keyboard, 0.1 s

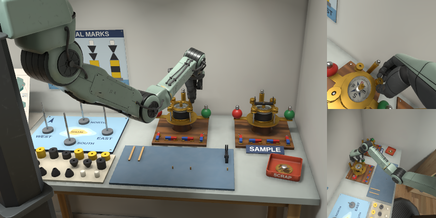R 84 732 1516, 0 100 0, 11 0 99, 16, tips 16 38 148, 30 74 149, 8 72 149, -13 50 69. Base. Camera 878, -3 46 89, 100 6 0

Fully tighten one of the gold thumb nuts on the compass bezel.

> e7 x16 ring 0 1 -1
